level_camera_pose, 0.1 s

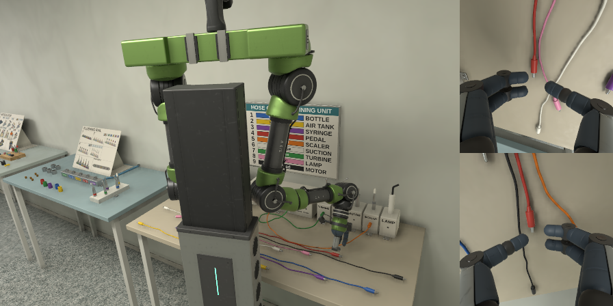R 376 823 1091, 7 99 9, 56 -12 82, 21, tips 0 -20 130, 12 19 131, -12 19 130. L -245 804 1477, 13 97 19, -57 23 -79, 22, tips 0 20 129, 12 -19 131, -12 -19 131. Base. Camera 866, -3 33 94, 100 8 0
R594706523507599509556488582021t500500500i500500500m500500500 L439701619513597519443523421022t500500500i500500500m500500500 B500500500

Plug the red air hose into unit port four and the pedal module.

R594707523506599508556490582022 L440702619512598518442522421022t500500501i500501500m500499500
